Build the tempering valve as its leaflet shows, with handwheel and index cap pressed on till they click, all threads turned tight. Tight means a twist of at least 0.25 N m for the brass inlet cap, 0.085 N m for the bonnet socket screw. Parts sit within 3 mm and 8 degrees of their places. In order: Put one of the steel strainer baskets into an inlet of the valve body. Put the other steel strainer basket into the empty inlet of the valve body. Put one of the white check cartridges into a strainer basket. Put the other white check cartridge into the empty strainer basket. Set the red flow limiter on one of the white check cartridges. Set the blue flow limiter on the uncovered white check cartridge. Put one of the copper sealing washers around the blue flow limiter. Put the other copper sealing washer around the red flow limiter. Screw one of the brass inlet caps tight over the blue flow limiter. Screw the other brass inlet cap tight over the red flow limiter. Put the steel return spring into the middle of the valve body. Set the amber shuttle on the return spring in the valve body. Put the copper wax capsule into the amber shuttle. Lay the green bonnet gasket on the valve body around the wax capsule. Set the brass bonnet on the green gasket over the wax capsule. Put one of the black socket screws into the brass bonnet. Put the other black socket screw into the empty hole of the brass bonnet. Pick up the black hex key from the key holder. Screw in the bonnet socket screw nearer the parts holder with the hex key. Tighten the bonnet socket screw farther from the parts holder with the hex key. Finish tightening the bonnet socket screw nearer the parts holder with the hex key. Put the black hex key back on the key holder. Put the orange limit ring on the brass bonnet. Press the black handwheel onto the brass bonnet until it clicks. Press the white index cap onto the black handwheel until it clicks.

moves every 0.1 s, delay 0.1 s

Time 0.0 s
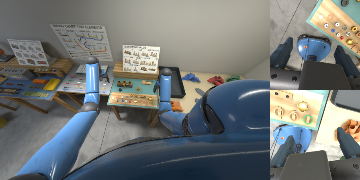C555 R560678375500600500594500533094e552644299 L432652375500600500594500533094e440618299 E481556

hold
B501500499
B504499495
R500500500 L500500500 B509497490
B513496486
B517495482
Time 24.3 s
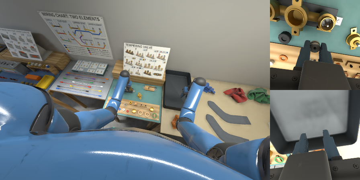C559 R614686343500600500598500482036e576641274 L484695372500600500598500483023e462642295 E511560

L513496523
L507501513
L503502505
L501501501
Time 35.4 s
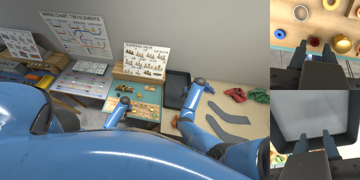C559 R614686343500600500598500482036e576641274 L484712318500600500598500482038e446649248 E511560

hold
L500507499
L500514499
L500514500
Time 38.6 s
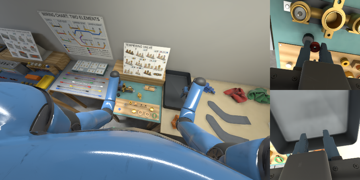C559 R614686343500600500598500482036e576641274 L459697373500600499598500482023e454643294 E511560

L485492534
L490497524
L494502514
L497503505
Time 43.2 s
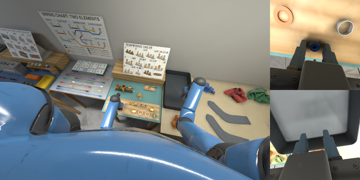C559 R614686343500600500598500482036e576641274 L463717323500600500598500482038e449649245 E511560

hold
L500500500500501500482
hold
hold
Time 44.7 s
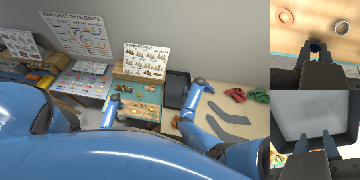C559 R614686343500600500598500482036e576641274 L464714325500600500598500481023e449649246 E511560

L517484537
L519484541
L519485542
L519484542
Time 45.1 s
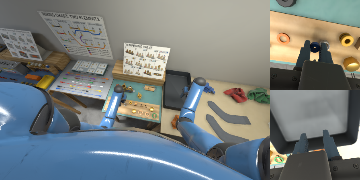C559 R614686343500600500598500482036e576641274 L472707342500600500598500481023e452650262 E511560

L519484541
L519484541
L519484542
L519485542
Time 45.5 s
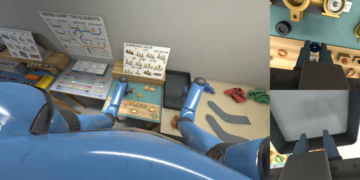C559 R614686343500600500598500482036e576641274 L480700360500600499598500481023e458647281 E511560

L518488538
L515491533
L510497523
L506502513
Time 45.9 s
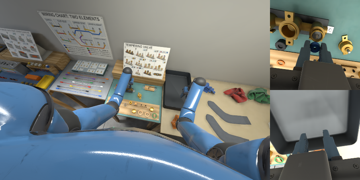C559 R614686343500600500598500482036e576641273 L487696376500600499598500481023e463640299 E511560

L503502505
hold
L500500500
hold
hold
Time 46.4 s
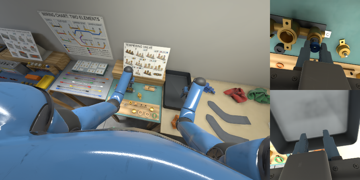C559 R614686343500600500598500482036e576641274 L488697379500600500598500481023e465638302 E511560

L499505501
L499510501
L499511500
L500509500501500500509
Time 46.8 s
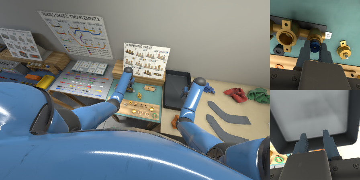C559 R614686343500600500598500482036e576641274 L488700379500600500598500481023e465638303 E511560

hold
hold
L500500500
hold
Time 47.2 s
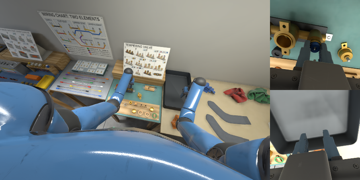C559 R614686343500600500598500482036e576641274 L488701379500600500598500481027e465638302 E511560

hold
hold
hold
L500492499
L502485496
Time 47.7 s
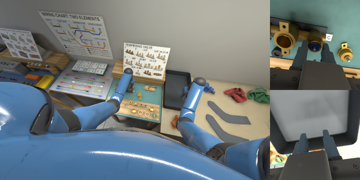C559 R614686343500600500598500482036e576641274 L488701379500600500598500481032e465638302 E511560

L509487485
L517493473
L523499463
L527504458499499500524
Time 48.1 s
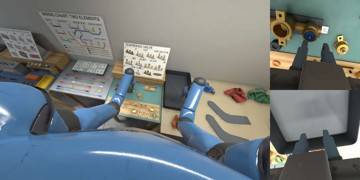C559 R614686343500600500598500482036e576641274 L493696371500600501598500481032e465642293 E511560

L528508456
L528509456500500500500
L528510456
L528509457
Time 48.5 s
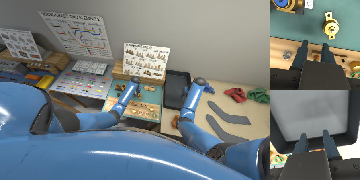C559 R614686343500600500598500482036e576641274 L506700351500600501598501482034e465646281 E511560

L527509457
L527509457
L528509457
L528509457
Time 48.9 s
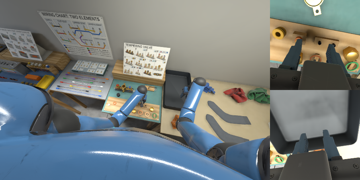C559 R614686343500600500598500482036e576641274 L516703335499600501598501482056e465648274 E511560

L527509458
L525509461
L519506470
L513504480
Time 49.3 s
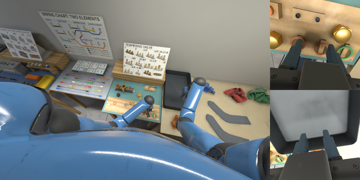C559 R614686343500600500598500482036e576641274 L529708315499600501598501482056e465649268 E511560

L507502490
L502500497
hold
hold
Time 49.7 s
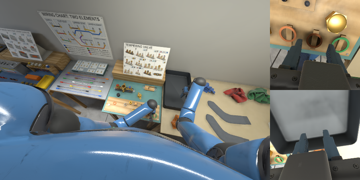C559 R614686343500600500598500482036e576641274 L532709311500600501598500482056e465649267 E511560

hold
hold
L499511499
L499521499
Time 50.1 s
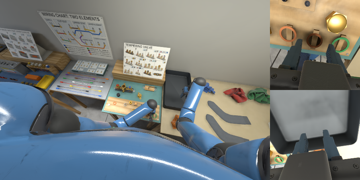C559 R614686343500600500598500482036e576641274 L532710311500600500598500482056e465649267 E511560

L499520499
L500513500
L500507500
hold
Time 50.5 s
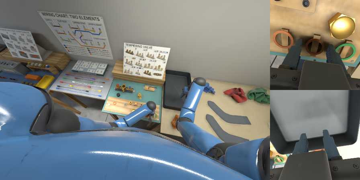C559 R614686343500600500598500482036e576641274 L532717311500600500598500482056e465649267 E511560

hold
L500499500500500500483
hold
hold
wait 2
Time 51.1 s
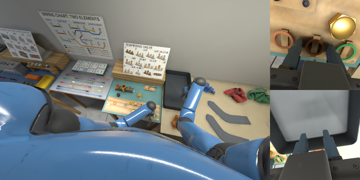C559 R614686343500600500598500482036e576641274 L532717311500600500598500482052e465649267 E511560

hold
hold
hold
L499493502
L496486507
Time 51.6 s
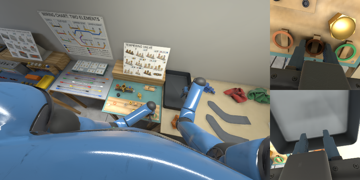C559 R614686343500600500598500482036e576641274 L532717311500600500598500482041e465649267 E511560

L487484519
L479486531
L474487540
L473487544
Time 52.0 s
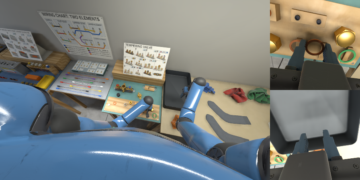C559 R614686343500600500598500482036e576641274 L523709323500600500598500482041e464649270 E511560

L473487544
L472487544
L472487544
L472487544
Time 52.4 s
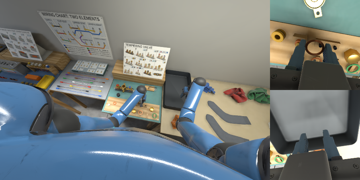C559 R614686343500600500598500482036e576641274 L513704340500600500598500482041e465648275 E511560

L472488544
L472488544
L472488544
L472488544
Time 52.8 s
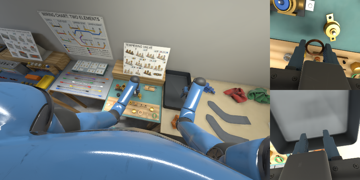C559 R614686343500600500598500482036e576641274 L499699362500600500598500482041e466644290 E511560

L474491541
L477496536
L484502524
L492505512
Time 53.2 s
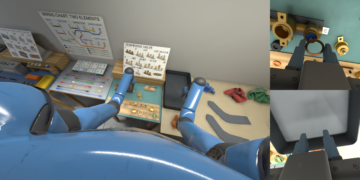C559 R614686343500600500598500482036e576641274 L489697377500600500598500482041e465639299 E511560

L497504505
hold
hold
hold
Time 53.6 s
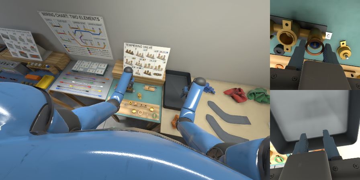C559 R614686343500600500598500482036e576641274 L488698379500600500598500482041e465638302 E511560

L500505499
L500510499
L501512499
L501511500
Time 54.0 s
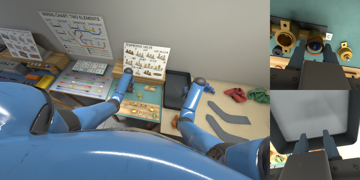C559 R614686343500600500598500482036e576641274 L488701379500600500598500482041e465638302 E511560

L500509500
L500507500500500500509
hold
hold
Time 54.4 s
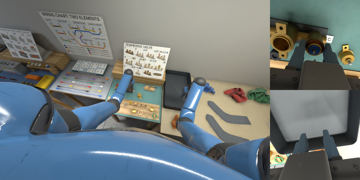C559 R614686343500600500598500482036e576641274 L488705379500600500598500482041e465638303 E511560

hold
hold
hold
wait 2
L500491499
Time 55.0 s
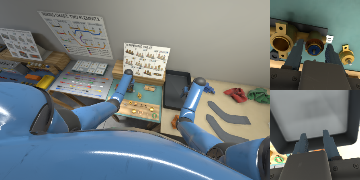C559 R614686343500600500598500482036e576641274 L488705379500600500598500482050e465638303 E511560

L500483498
L502480494
L505483487
L510490475
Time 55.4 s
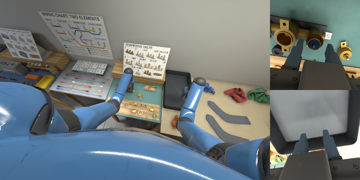C559 R614686343500600500598500482036e576641274 L489698377500600500598500482050e465639299 E511560

L515498465500500500506
L518504459
L519507456
L519509455
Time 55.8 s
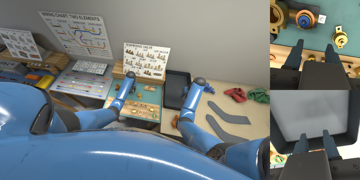C559 R614686343500600500598500482036e576641274 L496698361500600501598500482050e464645286 E511560

L519510455
L519510456
L518510456
L518510456
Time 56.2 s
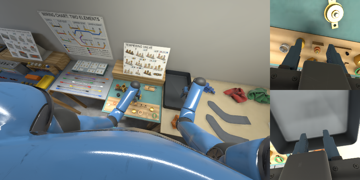C559 R614686343500600500598500482036e576641274 L503701344500600501598501482056e462648275 E511560

L519511456
L518511458
L517510461
L513507470
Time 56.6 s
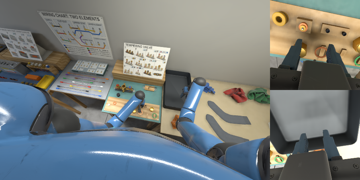C559 R614686343500600500598500482036e576641274 L511706325499600501598501482056e458650266 E511560

L508505480
L504503490
hold
hold
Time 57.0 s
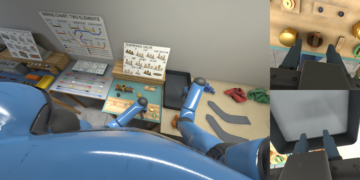C559 R614686343500600500598500482036e576641274 L515709315500600501598501482056e456650262 E511560

hold
hold
L500510500
L499520499
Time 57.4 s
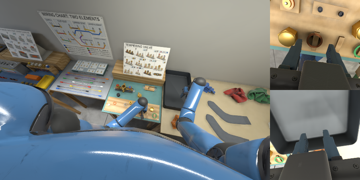C559 R614686343500600500598500482036e576641274 L516709315500600500598500482056e456650262 E511560

L499520499
L499514499
L500507500
L500502500
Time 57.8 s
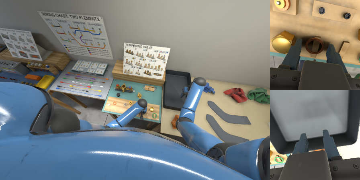C559 R614686343500600500598500482036e576641274 L515716315500600500598500482056e456650262 E511560

hold
L500500500500500500483
hold
hold
hold
